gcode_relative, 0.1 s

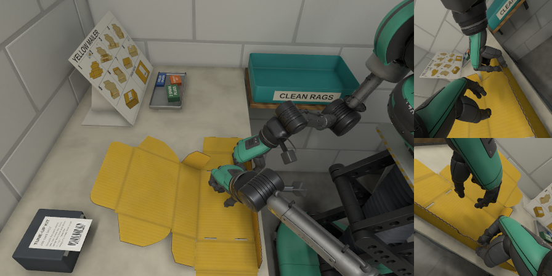R 440 -10 55, -13 -1 -99, 99 0 -13, 0, tips 15 31 123, 22 43 123, 6 43 123, -11 43 56, -22 42 51. L 505 87 86, 22 -2 -97, -19 98 -6, 33, tips 16 -32 126, 23 -79 127, 6 -80 124, -10 -40 62, -21 -39 57. Base. Camera 545 483 670, 2 -72 -69, -100 -4 2

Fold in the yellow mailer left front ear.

T2 G91 G1 X0.0 Y0.0 Z0.0 A0.0 B0.0 C0.0 S69.0
T2 M100 (thumb) 0.4 -6.1 -0.7
T2 M100 (index) 0.0 5.1 -0.5
T2 M100 (middle) -0.9 2.3 -0.3
